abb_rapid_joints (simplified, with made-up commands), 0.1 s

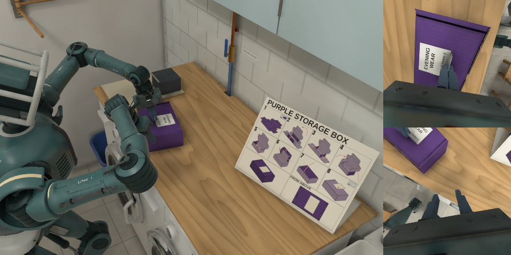R joints 112 18 -90 113 -94 81 41, 407 32 169, 42 18 -89, 78 -57 25, 40. L joints 114 55 -110 108 -86 78 -39, 478 255 98, 20 0 -98, -98 0 -20, 0. Torso joints 339. Base. Camera 273 -947 980, 23 76 -61, 96 -29 0
T_ROB_R: MoveAbsJ [111.7,17.9,-89.5,113.2,-93.9,80.6,40.8], v10, fine, tool0;
T_ROB_R: g_MoveTo 40.1;
T_ROB_L: MoveAbsJ [114.5,55.0,-110.3,107.7,-85.6,78.5,-39.0], v10, fine, tool0;
T_ROB_L: g_MoveTo 0.0;
Set_torso [338.7];
Set_base [0.0,0.0,0.0];

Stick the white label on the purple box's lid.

T_ROB_R: MoveAbsJ [111.4,17.8,-89.7,112.4,-93.9,80.4,40.2], v40, fine, tool0;
T_ROB_L: MoveAbsJ [112.1,54.3,-111.1,106.4,-87.2,76.3,-39.5], v100, fine, tool0;
Set_base [0.1,0.0,0.0];
